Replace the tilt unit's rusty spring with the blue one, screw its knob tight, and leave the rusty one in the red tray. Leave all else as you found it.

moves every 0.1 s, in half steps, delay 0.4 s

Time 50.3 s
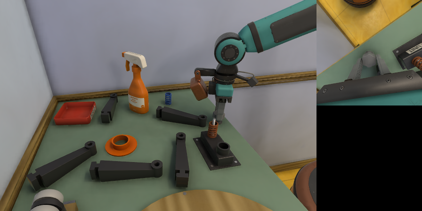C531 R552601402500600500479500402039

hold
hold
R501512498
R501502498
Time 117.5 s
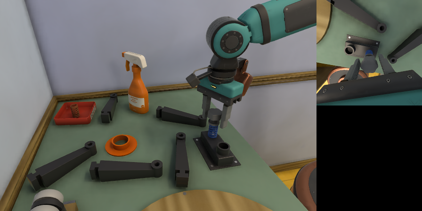C531 R540586372500600500425500566054

R503498501500500500460
R503498501500500500460
R502498499501500502490
R502498499501506502490
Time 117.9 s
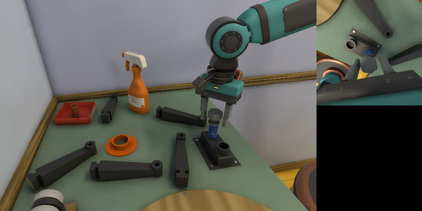C531 R540586372500600500418500557050

R502498499500518500490
R500498500500532500500
R501498502500542500500
R501498502500538500500
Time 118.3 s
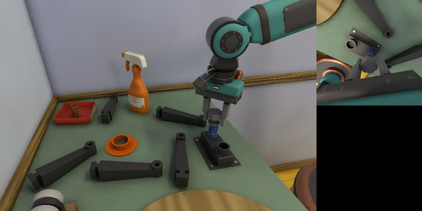C531 R540586372500600500418500557040

hold
hold
hold
hold
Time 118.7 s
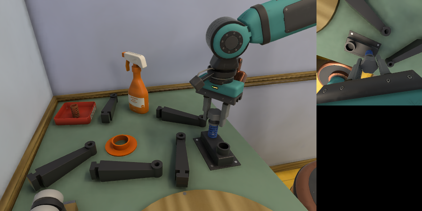C531 R540586372500600500430500572040

R501498499500504500517
hold
hold
hold
R501484501500500500504
